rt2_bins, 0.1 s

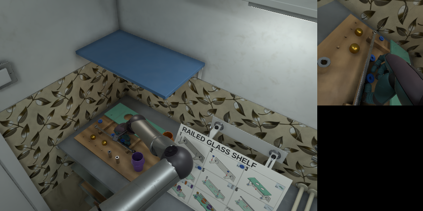R 551 320 865, 0 0 -100, 17 99 0, 18, tips 17 24 106, 17 70 107, 6 44 74, -10 40 66, -21 39 59. Base. Camera 24 -288 1834, 59 44 -68, 60 -80 0

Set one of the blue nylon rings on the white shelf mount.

0 128 128 128 128 128 128 209 128 129 128 128 127 128 128 128 128 128 128 128 128 128 128 128 128 128
